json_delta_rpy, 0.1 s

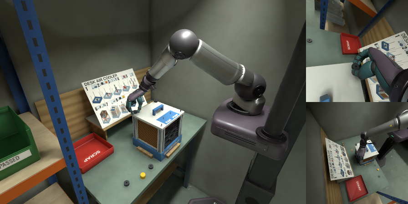R 577 177 252, 0 0 -100, 59 80 0, 19, tips 15 28 125, 24 62 126, 6 63 125, -10 43 56, -22 42 51. Base. Camera -19 760 735, 55 -70 -46, -78 -62 1

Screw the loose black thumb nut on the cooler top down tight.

{"arm": {"position": {"x": 0.2, "y": 0.1, "z": 0.7}, "rotation": {"roll": 0.0, "pitch": 0.2, "yaw": -9.8}, "grip": 0.04}}
